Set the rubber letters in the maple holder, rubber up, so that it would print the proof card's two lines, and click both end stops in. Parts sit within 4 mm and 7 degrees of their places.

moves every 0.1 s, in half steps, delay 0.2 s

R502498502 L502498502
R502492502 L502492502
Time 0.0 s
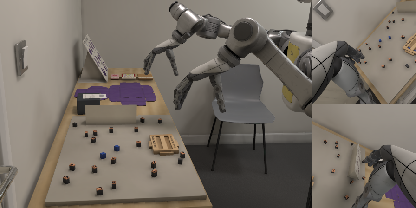C519 R507584604500600500402500518104t509490633i525612635m507613635r489613631e564544680 L534581485500600500598500482104t509510633i525388635m507387635r489387631e619581441

R502478502e498484496 L504478502e498480500
R504462502e498466498 L504460502e500462500
R504448502e500452498 L504448502e498450500
R504446502e500452496 L504446502e496450500
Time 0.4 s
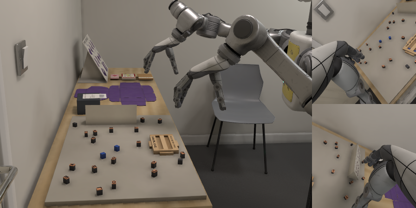C519 R507580604500600500402500518104t509490633i525612635m507613635r489613631e564541680 L533577485500600500598500482104t509510633i525388635m507387635r489387631e619577441

R502446502e500454496 L502446502e496450500
R502456502e498458498 L502454502e500454500
R502474502e498470498 L502472502e502468502
hold
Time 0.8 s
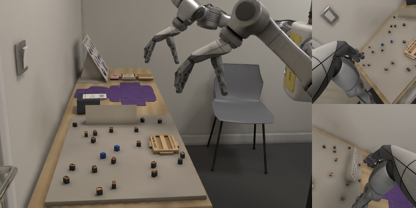C519 R507570604500600500402500518104t509490633i525612635m507613635r489613631e564531680 L534566485500600500598500482104t509510633i525388635m507387635r489387631e619567441

hold
hold
hold
hold
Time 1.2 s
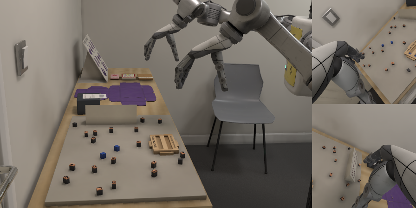C519 R507569604500600500402500518104t509490633i525612635m507613635r489613631e564529680 L533565485500600500598500482104t509510633i525388635m507387635r489387631e619566441

B502501502
B510505511
B521511523
B533518535
B542523544
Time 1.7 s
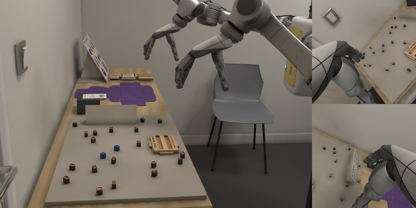C519 R505568601500600500401500516104t509490633i525612635m507613635r489613631e557529676 L534564482500600500599500484104t509510633i525388635m507387635r489387631e619566438

B548526552
B550528555
B549527554
B544525548
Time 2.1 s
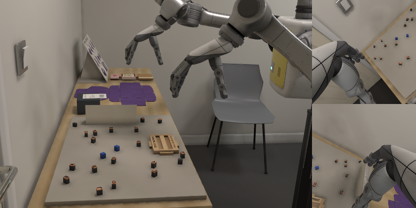C519 R482569567501600500400501501104t509490633i525612635m507613635r489613631e526529652 L528566455500600500600500499104t509510633i525388635m507387635r489387631e621566426

B537520540
B527515529
B515508517
hold
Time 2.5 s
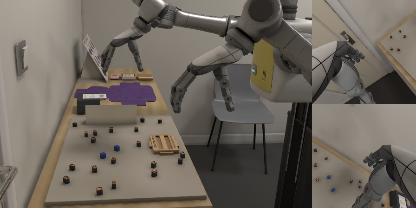C519 R470569542500600501400500490104t509490633i525612635m507613635r489613631e503529630 L529566435500600500600500510104t509510633i525388635m507387635r489387631e624566416

hold
hold
hold
hold
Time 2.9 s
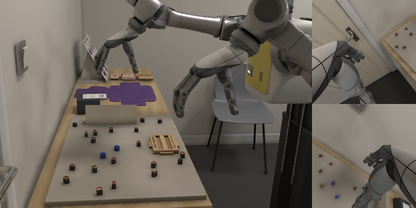C519 R470568538500600500401500488104t509490633i525612635m507613635r489613631e501529628 L530565433500600500599500511104t509510633i525388635m507387635r489387631e624566415

hold
hold
hold
hold
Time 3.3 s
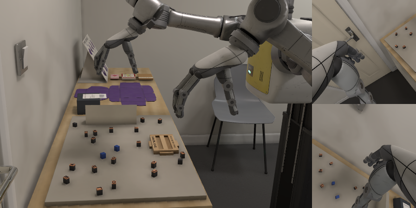C519 R469569537500600500401500488104t509490633i525612635m507613635r489613631e501529628 L529566432500600500599500511104t509510633i525388635m507387635r489387631e624566415

hold
hold
Li499500500m500507500r500502500
Li496500500m499528494r499521500
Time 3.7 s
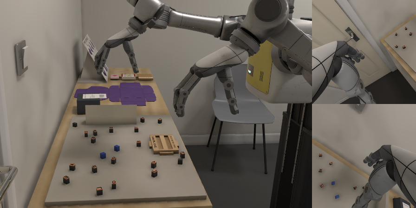C519 R469569538500600500401500489104t509490633i525612635m507613635r489613631e501529628 L529565432500600500599500511104t509510633i525388635m507387635r489387631e624566415

Li493500500m499553474r499555485
Li493500500m500553452r500561458
Lm501530459r501541445
Lm501510475r502513460
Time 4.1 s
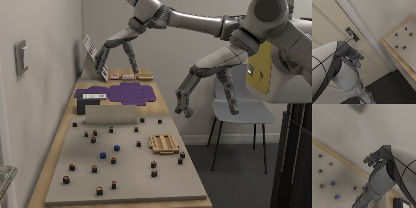C519 R469569538500600500401500488104t509490633i525612635m507613635r489613631e501529628 L529565432500600500599500511078t509510633i518388635m505443607r488444612e624566415

Lm501501491
Lm500501495r500500495
Lr500500498
hold
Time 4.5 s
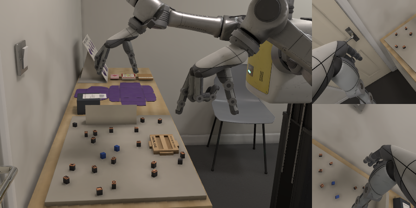C519 R469569538500600500401500489104t509490633i525612635m507613635r489613631e501529628 L529565432500600500599500511074t509510633i516388634m507452582r489457573e624566415

Ri498500500m499486499r500495501
Ri495500500m498458489r499471498
Ri493500500m500441463r499437474
Ri494500499m501455449r500441447
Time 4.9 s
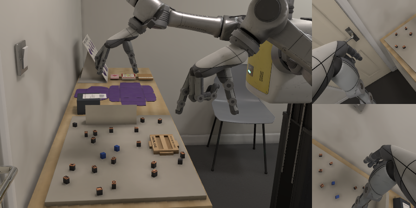C519 R469569538500600500401500489090t509490633i521612635m505579628r487590631e501529628 L529565432500600500599500511073t509510633i516388634m506453580r489457571e624566415

Rm502481461r504469450
Rr501493473
Rr501498491
Rr500500494
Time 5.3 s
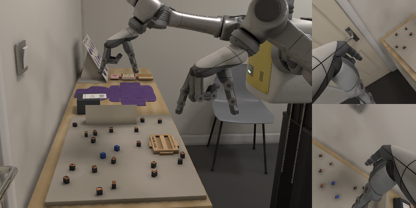C519 R469569538500600500401500489072t509490633i517608636m506547581r489543576e501529628 L529565432500600500599500511073t509510633i516388634m506453580r489457571e624566415

Rm500500499
R503500503498500500500
R508504500495502497500
R513510497490506489500e500506502
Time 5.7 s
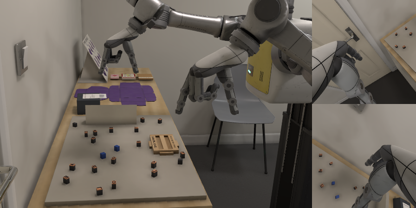C519 R469569538500600500401500488072t509490633i517608636m506547580r489543571e501529628 L529565432500600500599500511073t509510633i516388634m506453580r489457571e624566415

R520516495484510482500e499508504
R527520492475516475500e499518514
R534524488469520468500e498526516
R541524483465526460500e499526520
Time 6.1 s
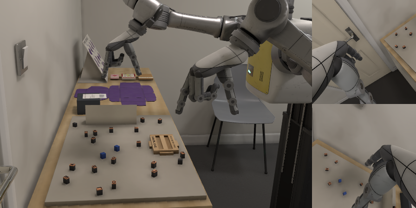C519 R473572536511599489401511495072t509490633i517608636m506547580r489543571e501531630 L529565432500600500599500511073t509510633i516388634m506453580r489457571e624566415

R548520481461530451500e499530520
R555512477457536442500e500536525
R558502473454542435500e501540529
R560486467452544426500e501544529
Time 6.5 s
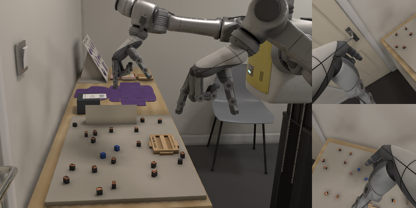C519 R485576529539580454413549510072t509490633i517608636m506547580r489543571e501537635 L529565432500600500599500511073t509510633i516388634m506453580r489457571e624566415

R561468464452546418500e502542525
R559450463452546412500e504544526
R550430463453544406500e506546526
R539410466453542400500e505546520
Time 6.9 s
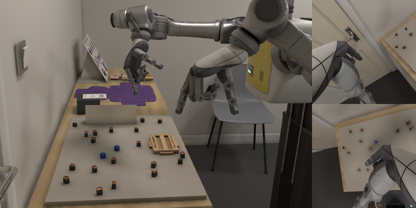C519 R496569521551538423451586511072t509490633i517607636m506547580r489543571e501544640 L529565432500600500599500511073t509510633i516388634m506453580r489457571e624566415

R523400473456540394500e506552516
R503394480458538388500e507550514
R478396488461538383500e509552515
R452408501468538379500e509550513
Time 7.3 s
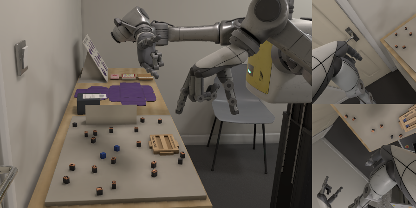C519 R500547514531480407522597487072t509490633i516607636m506547580r489543571e503552645 L529565432500600500599500511073t509510633i516388634m506453580r489457571e624566415

R430430509474538374500e511550515
R411458517478536371500e513550516
R397492524483534368500e513552514
R391524531488532367500e515550516
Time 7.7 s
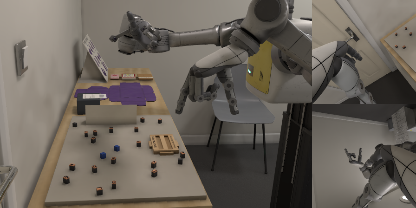C519 R484531514476461411580543459072t509490633i516607636m506547580r489543571e504560648 L529565432500600500599500511073t509510633i516388634m506453580r489457571e624566415

R391556541494532367500e518548525
R395584558500534368500e520536536
R403608585506538370500
R415624619514544378500
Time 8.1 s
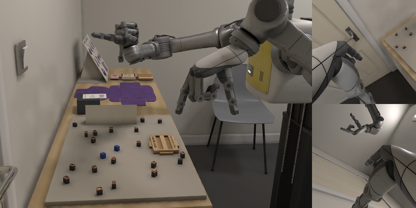C519 R457546524435511425565457437072t509490633i516607636m506547580r489543571e508568654 L529565432500600500599500511073t509510633i516388634m506453580r489457571e624566415

R434628650520550387500e538492594
R459618673527550401500e547480602
R488604682530548413500e551466601
R511586678531546425500e553458594
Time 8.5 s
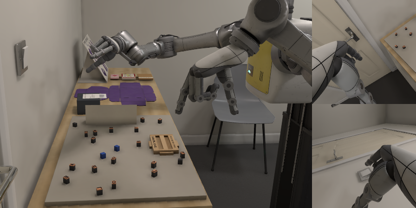C519 R445571551442563448506440420072t509490633i516607636m506547580r489543571e515567673 L529565432500600500599500511073t509510633i516388634m506453580r489457571e624566415

R526572667530544435500e553456583
R540560652529538443500e549450570
R549548636525534449500e549456562
R553540618523530456500e543458550
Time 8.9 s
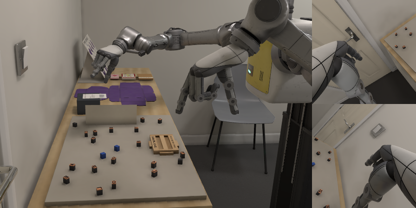C519 R452590590472594480454469417072t509490633i516607636m506547580r489543571e527558691 L529565432500600500599500511073t509510633i516388634m506453580r489457571e624566415

R553530602522524462500e536466538
R548520582518520469500
R540512562514516477500
R528508544512510484500
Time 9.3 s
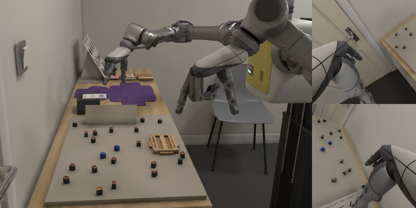C519 R462596610494600496435493424072t509490633i516607636m506547580r489543571e535552700 L529565432500600500599500511073t509510633i516388634m506453580r489457571e624566415

R518504525507506489500
R508500510
hold
R501498502
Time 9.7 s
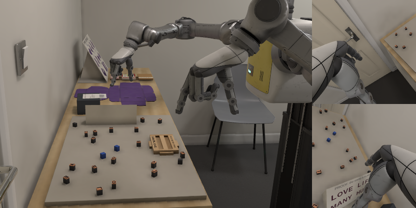C519 R466597614500600500432500427072t509490633i516607636m506547580r489543571e538549702 L529565432500600500599500511073t509510633i516388634m506453580r489457571e624566415

hold
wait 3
R503496503
hold
hold
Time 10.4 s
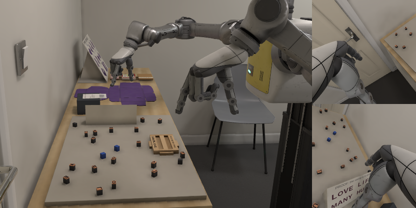C519 R466597614500600500432500427072t509490633i516607636m506547580r489543571e538549702 L529565432500600500599500511073t509510633i516388634m506453580r489457571e624566415

hold
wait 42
L491498512500504500500t501496501i500507502
L477498525500510500500t501493501i500510502
L454500544500520500500t502491501i500512501
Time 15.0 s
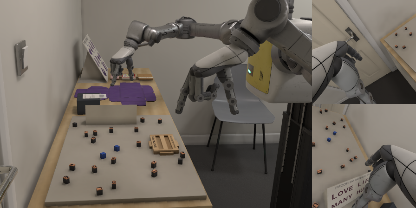C519 R466597614500600500432500427072t509490633i516607636m506547580r489543571e538548702 L529565432500600500599500511073t509510633i516388634m506453580r489457571e624565415

L435506562500528502500t502490500i500511500
L422524575500532502500t502491500i500509500
L416546582500534502500t502491500i500509500e424486500
L414568582501536502500t502491500i500510500e409524508
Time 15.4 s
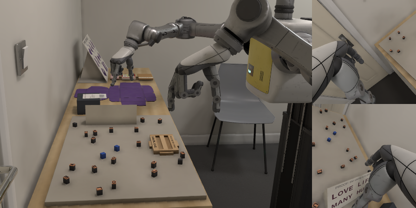C519 R466597614500600500432500427072t509490633i516607636m506547580r489543571e538548702 L516568444501600499600499493051t511496634i516405636m506453580r489457571e614557413

L413586584503536503500t502490500i500510500e401558519
L413596584503536503500t502491500i500510500e400580529
R502498500 L413598585501536502500t502491500i500510500
L413596585501538504500t501492500i499510500
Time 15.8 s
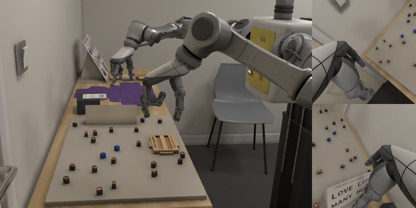C519 R466597614500600500432500427072t509490633i516607636m506547580r489543571e538548702 L500582458501600500596499472035t513486634i516416636m506453580r489457571e596565416

L413596585501538504500t501492500
L413596585501536502500t501492500i500507499
L413598585500536502500t501491500
L411598585499536504500t500498499i501507498m500500499r500500499
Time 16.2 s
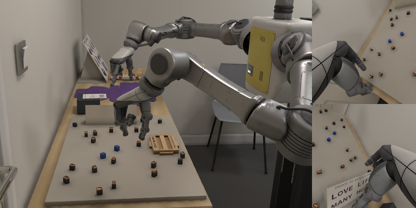C519 R466597614500600500432500427072t509490633i516607636m506547580r489543571e538548702 L480604477501600500584499445017t514474634i516428636m507453580r489457571e575580427

L413596586499536504500t500501500i500501500m500500501r500499500
L418592581501534502500t500498500m500500501r500500501
L426584574501532502500t500498500i500499500m500499500r499500500
L445562556499524504500t500495499i500503499m500500497r500500497
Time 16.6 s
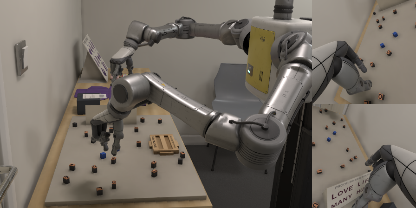C519 R466597615500600500432500427072t509490633i516607636m506547580r489543571e538548702 L461624493501600500567499426013t515471634i517431635m507454580r489456571e557588443

L464540536499516504500t500498500i499500500m500499500r501500500
L485518517t500498500i500501500m500500501r501500500
L496504507t500498500i500501500m500500499r500500499
L502498500t500501500i500499500m500500501r499500501
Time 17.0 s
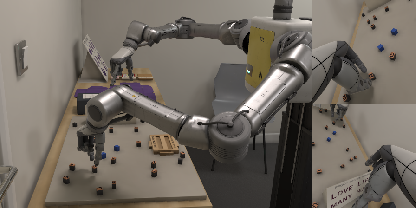C519 R465597615500600500432500427072t509490633i516607636m506547580r489543571e538548702 L453634502501600500557499418009t516467634i516432635m507453579r490456571e548590453

Lt500498500i500501500m500500501r500500501
Lt500497500i500502500m500500498r500500499
Lr500500497
L502496499t500502500i500498500m500500501r500500501
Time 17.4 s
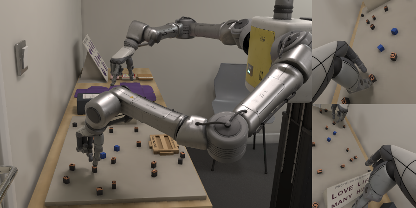C519 R466597615500600500432500427072t509490633i516607636m506547580r489543571e538548702 L453634502500600500558500418007t516466634i517433635m507453580r489456571e548591453

hold
hold
hold
hold
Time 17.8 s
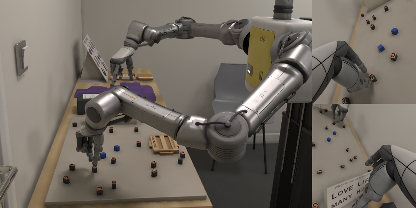C519 R466597615500600500432500427072t509490633i516607636m506547580r489543571e538548702 L453634502500600500558500418009t516467634i517432635m507453580r489456571e548591453

L506506501t499502500i499498500
L509514504
L507524504
L504528501
L502520500
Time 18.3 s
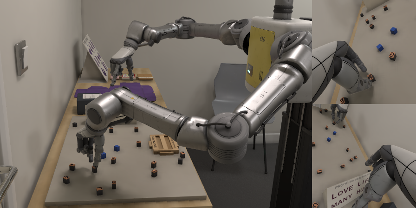C519 R466597615500600500432500427072t509490633i516607636m506547580r489543571e538548702 L453636502500600500558500418011t515469634i516430635m507453580r489456571e549592453

hold
hold
hold
hold
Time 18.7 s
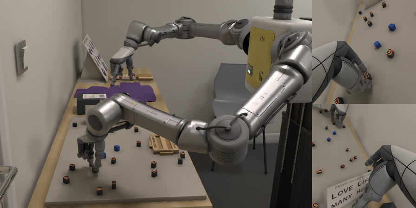C519 R466597615500600500432500427072t509490633i516607636m506547580r489543571e538548702 L453639502500600500558500418012t515469634i516430635m507453580r489456571e549593453

Lt500499500
Lt500496501i500503501
hold
Lt501495500i501505500
Lt501494500i501506500
Lt501494500i501506500
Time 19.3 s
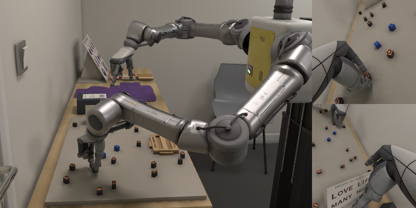C519 R466597615500600500432500427072t509490633i516607636m506547580r489543571e538548702 L453639502500600500558500418005t516464635i517434636m507453580r489456571e549593453

Lt500497499i500503499
Lt500495498i500505498m500500498r500500498
L502498499m500500496r500500497
L504484501500502500500i501504498r500500497
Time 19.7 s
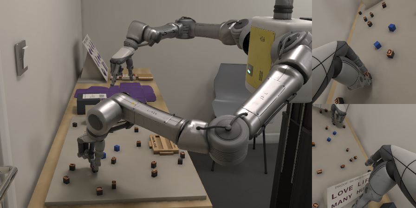C519 R466597615500600500432500427072t509490633i516607636m506547580r489543571e538548702 L453639502500600500558500418004t516464635i517435636m507453579r489456570e549593453

L507466504500506500500m500500497r500500497
L522450520500518500500
L539446541500536500500m500500498r500499498
L560460566500558500500
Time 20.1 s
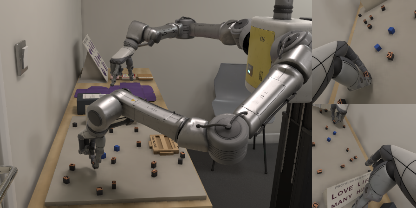C519 R466597615500600500432500427072t509490633i516607636m506547580r489543571e538548702 L455634504500600500553500415004t516463635i517435635m507453575r489456567e548591452

L576480585500574500500
L586496595500582498500
L589498596500586498500
L589498598502586499500
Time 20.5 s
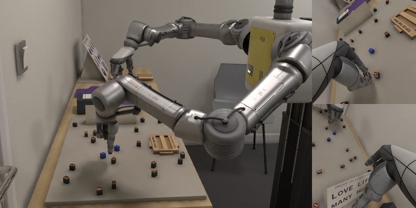C519 R466597615500600500432500427072t509490633i516607636m506547580r489543571e538548702 L471629522499600499501499400003t516463635i517435635m507453574r489455566e545589455

L589498598501586496500
L589498598500586498500
L587498596500586498500
L589498596500586498500
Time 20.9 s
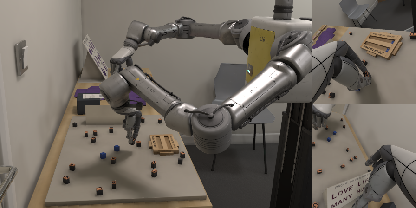C519 R466597615500600500432500427072t509490633i516607636m506547580r489543571e538548702 L486629540499600500451499413003t516463635i517435635m507453574r489455566e538589465

L589496598500586498500e449480588
L587498596500584498500e445458587
L581498588500578498500e448448586
L564502567500562498500e463464575
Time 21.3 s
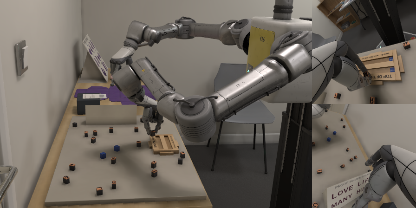C519 R466597615500600500432500427072t509490633i516607636m506547580r489543571e538548702 L504629560499600500410499457003t516463635i517435635m507453574r489455566e528585481

L545506544500542498500e475474558
L524508520500522500500e486480532
L511510507e490482514
hold
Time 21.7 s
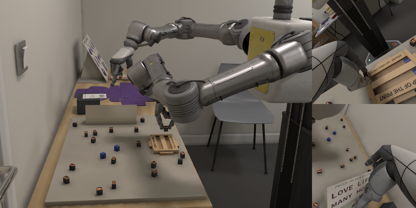C519 R466597615500600500432500427072t509490633i516607636m506547580r489543571e538548702 L513630570500600500401500489003t516463635i517435635m507453574r489455566e522578492

hold
hold
hold
L499506498500496500500
L495514497500494500500
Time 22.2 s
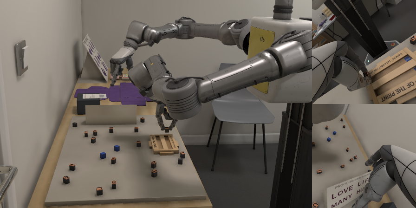C519 R466597615500600500432500427072t509490633i516607636m506547580r489543571e538548702 L513631570500600500401500489003t516463635i517435635m507453574r489455566e522577492

L497518495
L500518498
L502514499
L502510500
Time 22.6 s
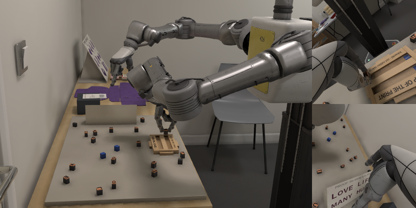C519 R466597615500600500432500427072t509490633i516607636m506547580r489543571e538548702 L512634570500600500401500486003t516463635i517435635m507453574r489455566e522579492

L502506500
L502506500
L502504500
hold
